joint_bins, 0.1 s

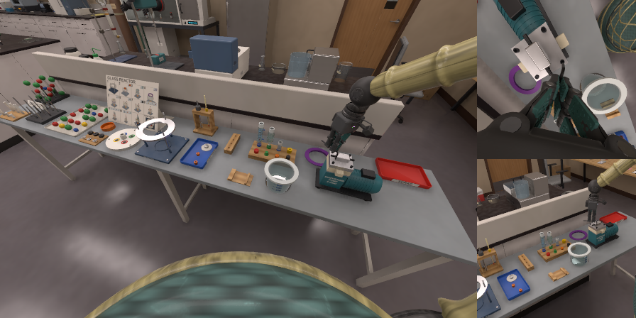R joints 154 37 6 115 -50 -46 4, 658 -383 231, 7 3 -100, -38 92 0, 4. Torso joints 625. Base. Head 0 46. Camera 130 -1 695, 70 0 -72, 0 -100 0

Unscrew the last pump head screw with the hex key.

128 120 120 126 138 133 158 0 128 128 128 128 128 128
